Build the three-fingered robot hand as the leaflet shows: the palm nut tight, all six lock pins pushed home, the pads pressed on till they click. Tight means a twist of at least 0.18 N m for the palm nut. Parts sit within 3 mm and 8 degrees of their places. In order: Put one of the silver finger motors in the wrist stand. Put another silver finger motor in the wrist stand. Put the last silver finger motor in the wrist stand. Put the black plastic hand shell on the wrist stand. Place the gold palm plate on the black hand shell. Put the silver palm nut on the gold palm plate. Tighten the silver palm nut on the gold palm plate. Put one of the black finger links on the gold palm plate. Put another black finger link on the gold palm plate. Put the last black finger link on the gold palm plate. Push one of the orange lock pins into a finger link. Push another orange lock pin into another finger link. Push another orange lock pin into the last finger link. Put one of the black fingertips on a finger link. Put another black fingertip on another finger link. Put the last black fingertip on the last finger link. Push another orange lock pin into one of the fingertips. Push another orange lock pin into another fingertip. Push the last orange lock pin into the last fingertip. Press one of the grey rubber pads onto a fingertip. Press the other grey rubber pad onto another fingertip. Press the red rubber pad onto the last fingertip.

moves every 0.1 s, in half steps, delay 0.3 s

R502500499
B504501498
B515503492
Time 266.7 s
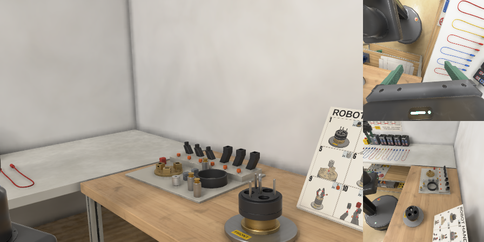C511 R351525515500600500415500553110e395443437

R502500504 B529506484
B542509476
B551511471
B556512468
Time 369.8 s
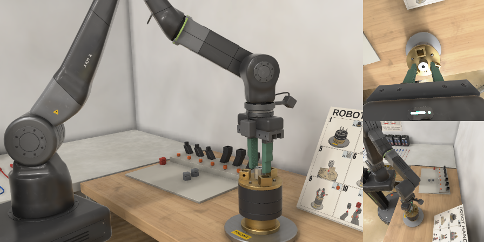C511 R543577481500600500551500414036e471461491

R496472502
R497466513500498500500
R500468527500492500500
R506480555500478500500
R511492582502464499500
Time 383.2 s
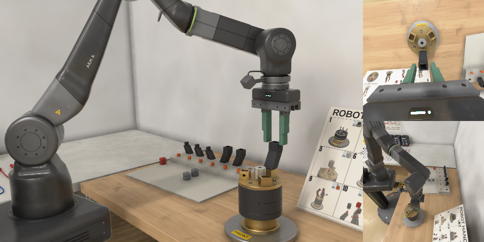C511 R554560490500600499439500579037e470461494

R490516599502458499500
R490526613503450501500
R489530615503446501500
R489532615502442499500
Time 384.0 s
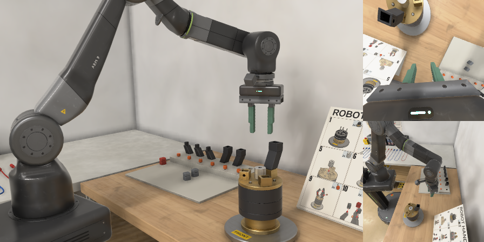C511 R552566529499600501405499530037e471466513

R489530615504438498500
R489532615503440501500
R488532614503444501500
R488534609504448500500
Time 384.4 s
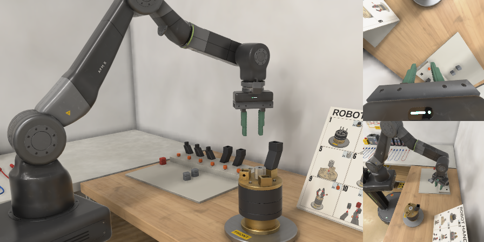C511 R550572551499600502401499489037e473471522

R491534601504454498500
R492534581502466499500
R493532557502478499500
R496528531502490499500
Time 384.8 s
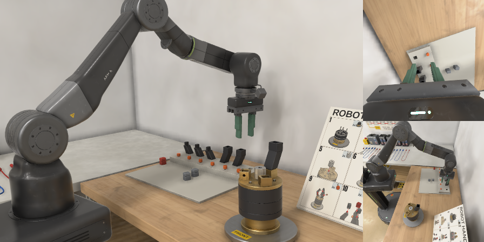C511 R548580579497600503417499444037e476483539

R497522513502496499500
R499510503
R499502498
hold
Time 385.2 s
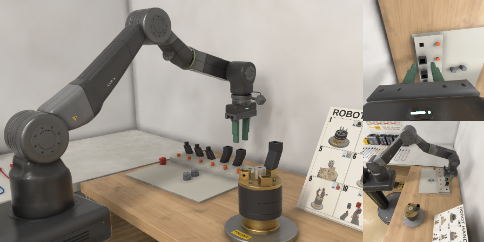C511 R547587590497600503426500433037e477489545

hold
hold
hold
hold
R499498498
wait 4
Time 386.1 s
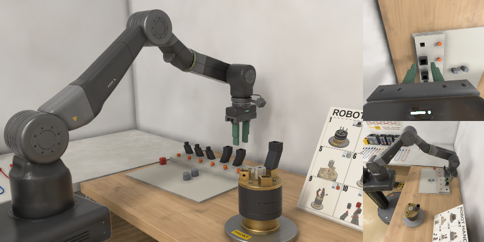C511 R547588590497600503426500433037e477490545

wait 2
R499510498
R499520498
R499532498
R497536499
R497530499
R497520499
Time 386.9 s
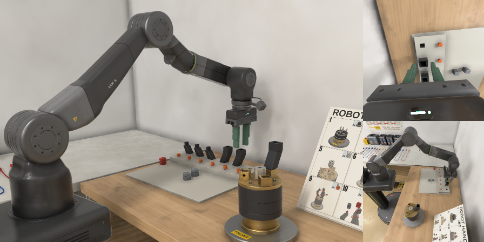C511 R548593590497600503426500433037e478492546

R499508498
hold
R499498498
hold
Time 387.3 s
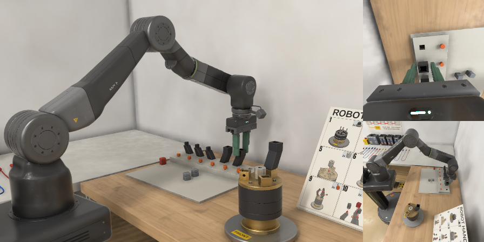C511 R547598590497600503426500433037e479494547

R497498499501500502463
hold
hold
hold
hold
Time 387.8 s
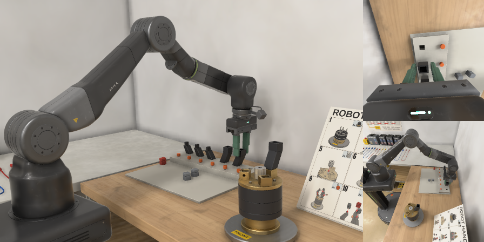C511 R547598590496600504426500433037e479494546

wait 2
R499488498
R499476498
R499462498
R500454496
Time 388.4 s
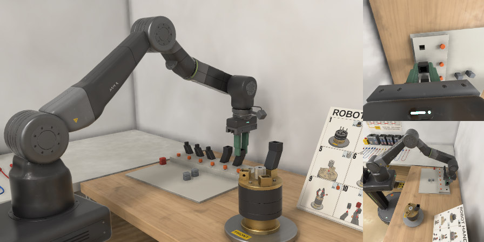C511 R547598590496600503426499433025e479494546

R499438485499502498500
R500422469499504498500
R498406447500508500500
R497398432500512500500
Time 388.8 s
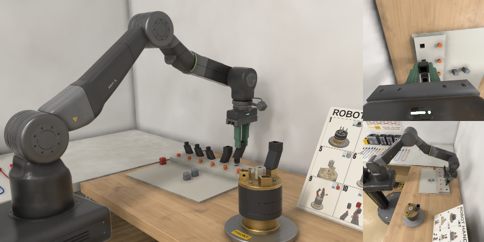C511 R548587588497600503426500433025e477488544

R496396426500514500500
R496400421498514501500
R497406420497514499500
R496412417497514499500
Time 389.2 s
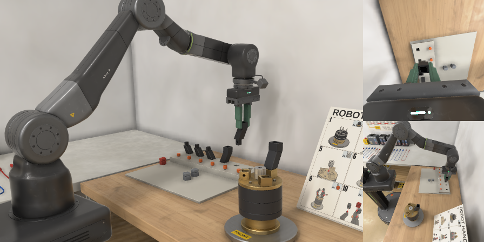C511 R548566575498600504420501439025e471475532

R496422408498516501500
R496436399498516501500
R495454390497516499500
R494468382497516499500
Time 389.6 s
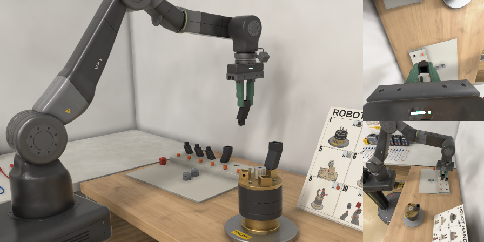C511 R547549559499600503415500447025e467467523

R495482377497516499500
R496492374497518499500
R494496375498518501500
R493498373498516501500
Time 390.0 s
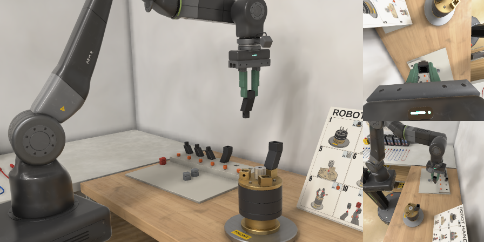C511 R547540535499600502409500458025e461459511

R493500373497516499500
R494500375497516499500
R494508378497514499500
R495518381497512499500
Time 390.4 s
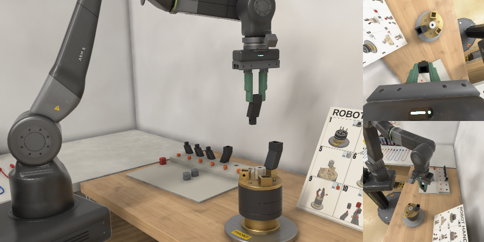C511 R546540507499600502404500470025e458455499

R495530397497512499500
R496542417497510499500
R494556440498508501500
R496560457500506500500
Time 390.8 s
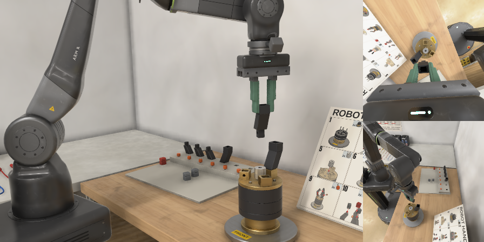C511 R546544478500600501402500482025e459454488

R496548475499504498500
R497530490
R497514499
hold
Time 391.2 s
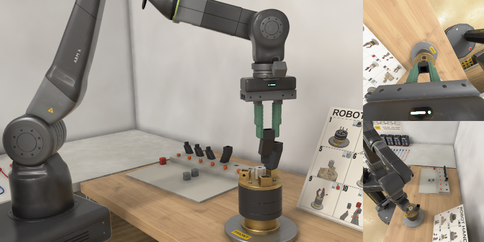C511 R546556468500600500401500486025e464457485

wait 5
R496498502
hold
hold
hold
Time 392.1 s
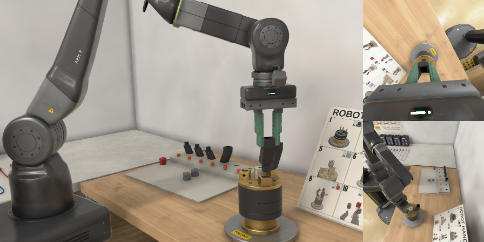C511 R546558467500600500401500487025e464457485

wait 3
R497506499501500502500
R497512499
R497514499501500502500
R496514502
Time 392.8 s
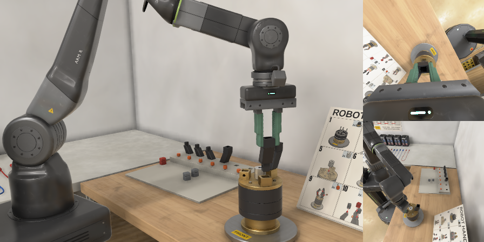C511 R545558468500600500401500487025e465457485

R496512502
R496510502
hold
R497500499
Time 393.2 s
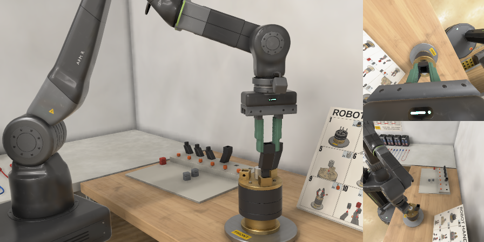C511 R545562468499600501401499487025e467458484

hold
hold
R498506501
R498516501
R498518501
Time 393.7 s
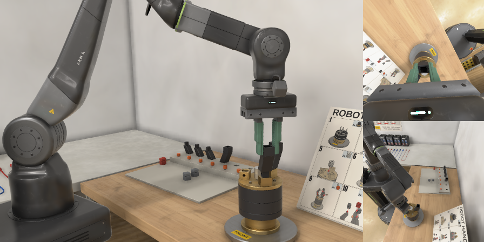C511 R545563467499600501401499487025e467458484

R497514499
hold
hold
R496502502
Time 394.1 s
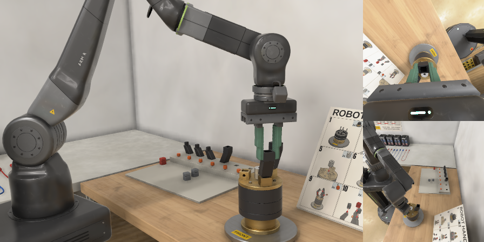C511 R545566468499600501401499487025e468459484

hold
R496502502500500500512
hold
hold
R498500501
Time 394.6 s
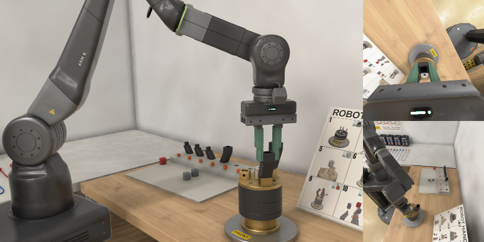C511 R545566467499600501401499487025e468459484

R498496501
R497484499
R497468499
R498450501
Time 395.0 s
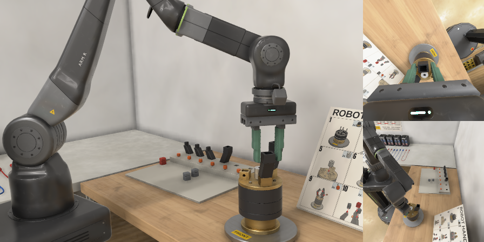C511 R545567468499600501401499487037e469459484

R497438504
R497444511
R496460522500498500500
R496482549500496500500
